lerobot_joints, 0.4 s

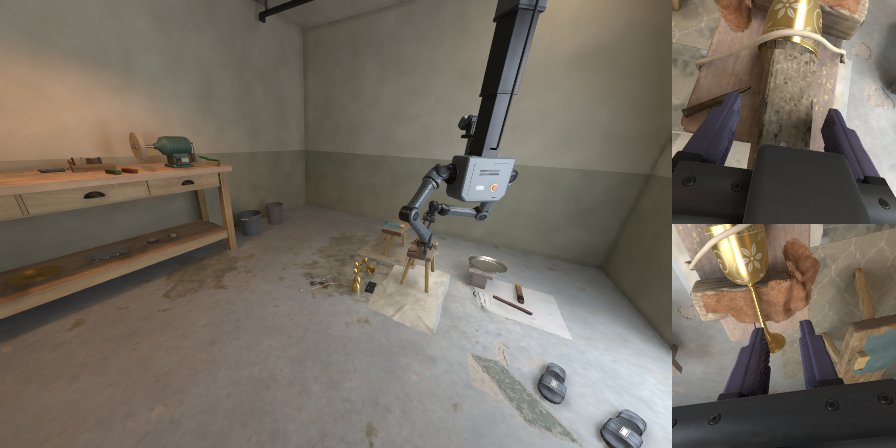R joints 21 7 -78 103 16 -99 98, 319 81 491, 32 -5 -95, 56 81 15, 30. L joints -35 45 -48 110 22 -11 14, 181 150 371, 60 -42 -68, -57 -82 0, 80. Torso joints 121. Base. Camera -1270 1116 1156, 92 -16 -36, -16 -99 3
{"right_j1.pos": 20.8, "right_j2.pos": 6.8, "right_j3.pos": -78.3, "right_j4.pos": 102.7, "right_j5.pos": 16.4, "right_j6.pos": -99.4, "right_j7.pos": 97.7, "right_grip.pos": 32, "left_j1.pos": -34.9, "left_j2.pos": 45.4, "left_j3.pos": -48.5, "left_j4.pos": 110.1, "left_j5.pos": 21.7, "left_j6.pos": -10.6, "left_j7.pos": 13.6, "left_grip.pos": 85, "t1.pos": 121.4, "forward.pos": 0.0, "left.pos": 0.0, "turn_left.pos": 0.0}

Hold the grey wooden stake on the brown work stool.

{"right_j1.pos": 20.8, "right_j2.pos": 6.8, "right_j3.pos": -78.4, "right_j4.pos": 102.7, "right_j5.pos": 16.4, "right_j6.pos": -99.4, "right_j7.pos": 97.8, "right_grip.pos": 32, "left_j1.pos": -30.8, "left_j2.pos": 40.6, "left_j3.pos": -48.9, "left_j4.pos": 102.4, "left_j5.pos": 19.2, "left_j6.pos": -7.5, "left_j7.pos": 14.4, "left_grip.pos": 85, "t1.pos": 121.4, "forward.pos": 0.0, "left.pos": 0.0, "turn_left.pos": 0.0}
